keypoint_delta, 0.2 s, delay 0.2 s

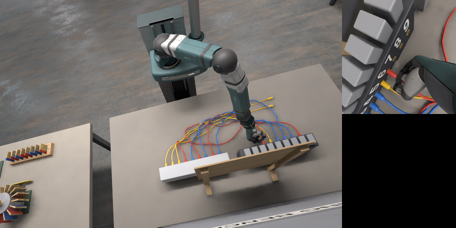R 326 1137 345, 87 42 -24, -47 85 -23, 0, tips 18 42 106, 19 56 108, 7 45 62. Base. Camera 2004, -17 89 43, 98 18 0

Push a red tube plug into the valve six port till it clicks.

R497500501502496501498504499t500490500i499506500m500498508 B500500501
